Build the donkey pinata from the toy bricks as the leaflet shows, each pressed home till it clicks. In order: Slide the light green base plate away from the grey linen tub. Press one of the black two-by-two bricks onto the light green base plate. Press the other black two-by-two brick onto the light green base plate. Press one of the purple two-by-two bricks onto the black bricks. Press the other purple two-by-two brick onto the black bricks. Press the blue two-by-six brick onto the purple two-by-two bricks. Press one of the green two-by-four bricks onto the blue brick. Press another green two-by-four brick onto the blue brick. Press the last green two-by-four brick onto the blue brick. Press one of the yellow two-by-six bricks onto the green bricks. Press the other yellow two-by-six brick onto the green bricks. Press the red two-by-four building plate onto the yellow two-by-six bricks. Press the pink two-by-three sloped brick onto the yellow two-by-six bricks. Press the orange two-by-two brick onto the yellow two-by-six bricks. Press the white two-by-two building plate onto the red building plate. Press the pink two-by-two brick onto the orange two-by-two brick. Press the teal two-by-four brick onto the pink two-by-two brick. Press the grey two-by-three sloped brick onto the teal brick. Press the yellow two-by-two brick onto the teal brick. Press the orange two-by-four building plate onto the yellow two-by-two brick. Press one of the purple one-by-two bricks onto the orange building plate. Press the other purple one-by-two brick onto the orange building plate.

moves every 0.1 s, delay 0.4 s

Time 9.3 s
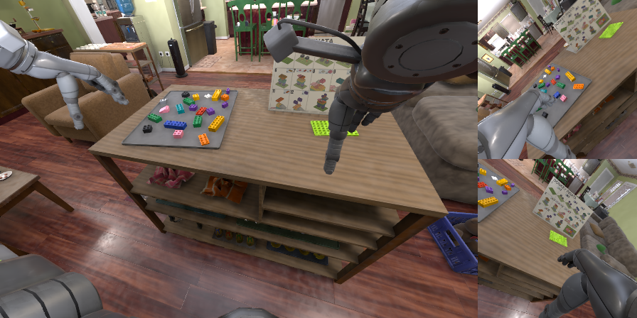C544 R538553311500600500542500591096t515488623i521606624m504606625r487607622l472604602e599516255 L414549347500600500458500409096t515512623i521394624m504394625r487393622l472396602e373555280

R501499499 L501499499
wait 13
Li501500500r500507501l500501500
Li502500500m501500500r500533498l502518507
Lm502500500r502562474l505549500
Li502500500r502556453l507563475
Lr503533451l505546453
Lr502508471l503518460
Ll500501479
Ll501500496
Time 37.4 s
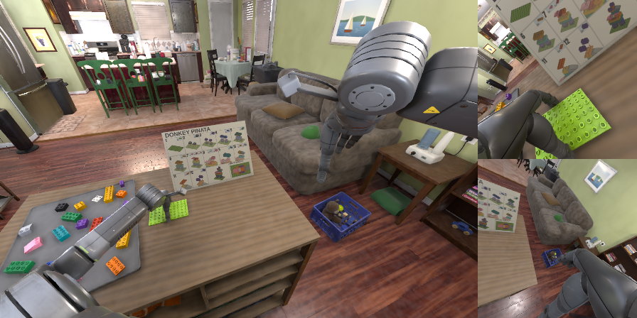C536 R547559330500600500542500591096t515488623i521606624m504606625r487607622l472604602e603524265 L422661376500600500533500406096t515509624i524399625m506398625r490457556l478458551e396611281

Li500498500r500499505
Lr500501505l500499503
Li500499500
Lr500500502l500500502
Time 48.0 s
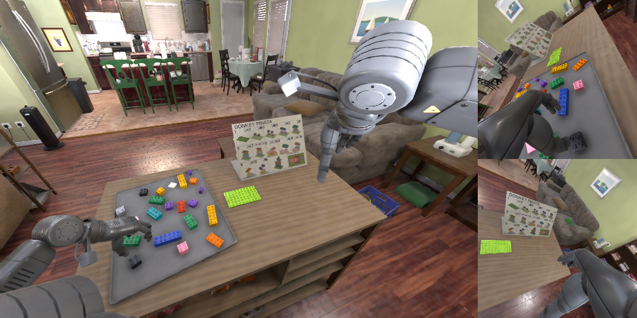C536 R547558330500600500543500591096t515488623i521606624m504606625r487607622l472604602e603524266 L415644326500600501434501425054t515487624i524419626m506419625r490460566l478460560e388601233

L501500501
hold
hold
L502506502500501500500t500495500i500505500m500505500
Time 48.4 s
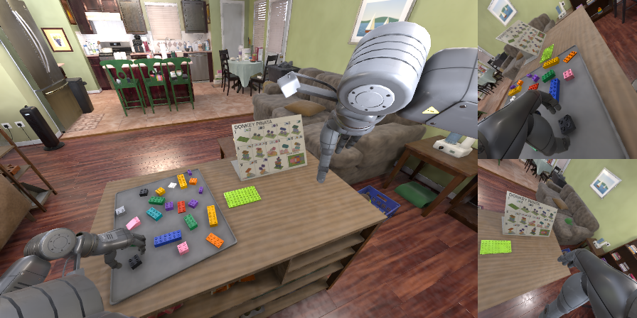C536 R547559330500600500542500591096t515488623i521606624m504606625r487607622l472604602e603524266 L411652322500600500430500428054t515487624i524419626m506419625r490460566l478460560e392605230

L503513503
L503516502i500505500m500505500
L502513501t500496500i500505500m500505500
Lt500496500i500506500m500505500
L501501500t500496500i500506500m500505500
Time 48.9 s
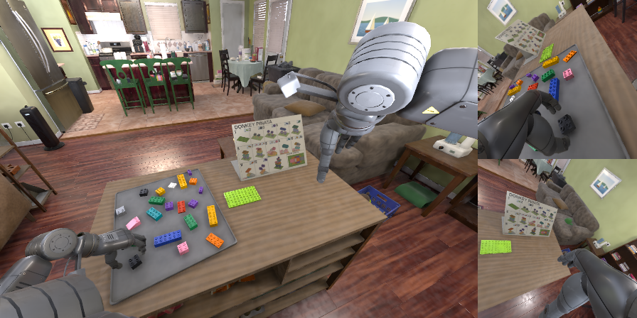C536 R547559330500600500542500591096t515488623i521606624m504606625r487607622l472604602e603524266 L411653322500600500430500428052t515487624i524420626m506420625r490460566l478460560e392605230

Lt500496500i500506500m500505500
Lt500496500i500506500m500505500
Lt500496500i500506500m500505500
L501498500t500495500i500506500m500505500
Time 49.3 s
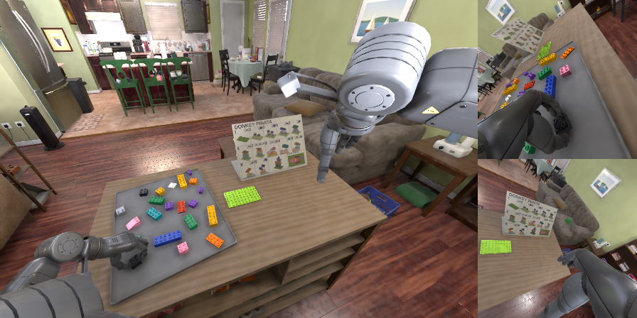C536 R547559330500600500542500591096t515488623i521606624m504606625r487607622l472604602e603524266 L411659323500600500430500429039t515481624i524427626m506427625r490460566l478460560e393607231

L501491500t500500499i500501500m500502500
L503481502t501492499i500504499m500502499l501500499
L510470508500498500500t501485497i499506498m500505498r500500497l501500498
L520466517500495500500t502480495i499509497m500507497l501500497
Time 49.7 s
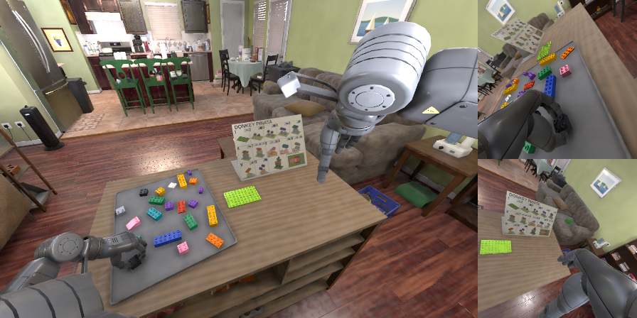C536 R547559330500600500542500591096t515488623i521606624m504606625r487607622l472604602e603524266 L411659322500600500430500429030t515478625i524433626m506432625r490460566l478460560e393607231

L532471527500490500500
L541482535500485500500t502481495i498511497m499509497r500500497l500500498
L546493539500482500500l500500498
L548499541500481500500r500500497l500500498e512525546
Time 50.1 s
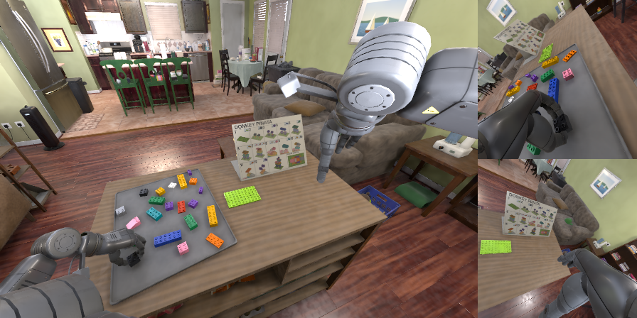C536 R547559330500600500543500591096t515488623i521606624m504606625r487607622l472604602e603524266 L412653324500600500431500428028t515477625i524434626m506434625r490460565l479460559e391605232

L547502540500481500500e519527548
L548502540500481500500r500500497l500499498e526528550
L547501539501481500500e532526550
L547502540501481500500e539526550
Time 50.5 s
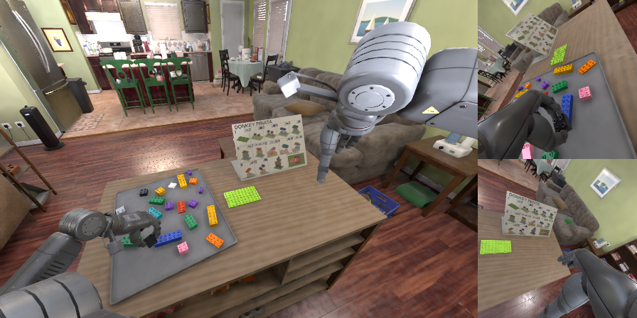C536 R547559330500600500543500591096t515488623i521606624m504606625r487607622l472604602e603524266 L426645336500600500444500417026t515476624i524434626m506434625r490460562l479460556e390609244

L547502540501482500500r499499498l500499498e545524549
L547502540501482500500
L547501540501481500500
L547501539500481500500i499511497r500498499l500499499
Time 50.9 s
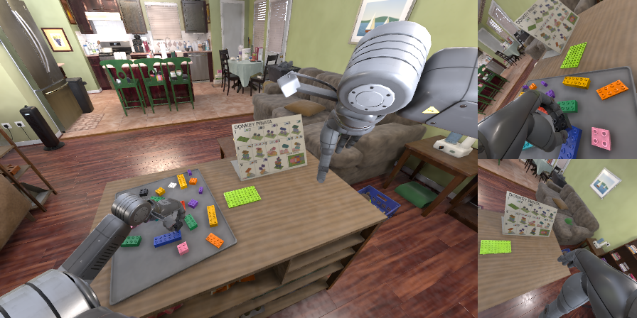C536 R547559330500600500543500591096t515488623i521606624m504606625r487607622l472604602e603524266 L444646351500600499467499406026t515476624i523434626m506434625r491460559l479460553e399619263

L547501539500482500500
L546501539501482500500
L546502539501482500500
L546503538501482500500
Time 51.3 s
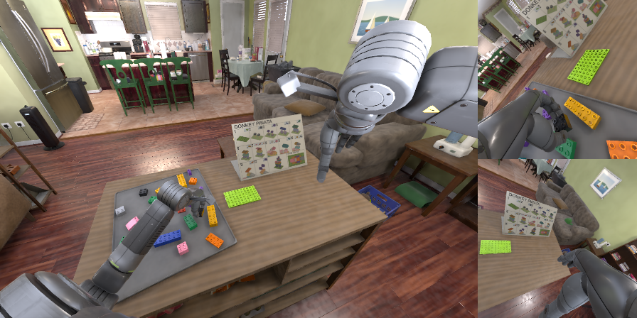C536 R547559330500600500543500591096t515488623i521606624m504606625r487607622l472604602e603524266 L462647367500600500491500400026t515476624i523434626m506434625r490459557l478459552e418627282

L543506535501485500500
L539510531501488500500e541480527
L527515521e520483520
L513516511501497500500e507490511
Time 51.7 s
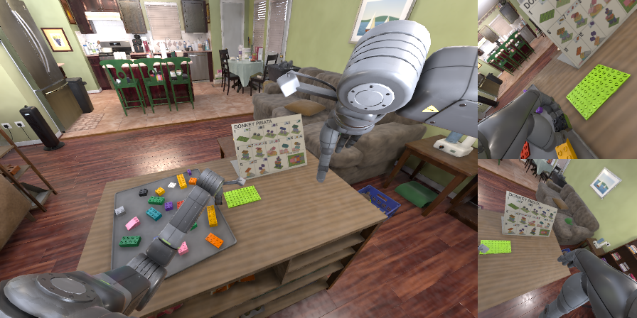C536 R546559330500600500543500591096t515488623i521606624m504606625r487607622l472604602e602524266 L480648383500600499516499401026t515476624i524435626m506434625r490458556l478458551e442627298

L503512503
hold
L500500499
hold
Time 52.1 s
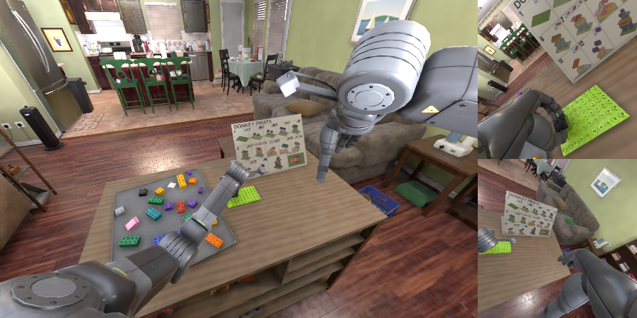C536 R546559330500600500543500591096t515488623i521606624m504606625r487607622l472604602e602524265 L494652395500600500532500405026t515476624i524435626m506434625r490458556l478458551e458620308

Lt501482496
L500500499
L499502499500499500500
L498503499
